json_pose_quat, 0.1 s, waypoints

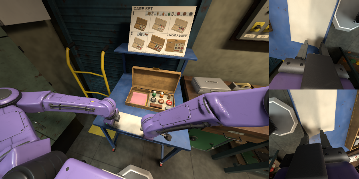R 360 0 848, 26 0 -97, 97 0 26, 40. L 362 221 848, 14 0 -99, -99 1 -14, 42. Base. Camera 129 23 1412, 70 20 -69, 27 -96 0
{"right": {"position": [0.360, 0.000, 0.848], "rotation": [0.094, 0.703, 0.699, 0.092], "gripper": 0.040}, "left": {"position": [0.362, 0.221, 0.848], "rotation": [0.048, -0.703, 0.708, -0.051], "gripper": 0.042}, "base": [0.000, 0.000, 0.000]}

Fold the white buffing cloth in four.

{"right": {"position": [0.362, -0.002, 0.867], "rotation": [0.091, 0.703, 0.699, 0.093], "gripper": 0.044}, "left": {"position": [0.365, 0.220, 0.865], "rotation": [0.045, -0.703, 0.708, -0.046], "gripper": 0.047}}
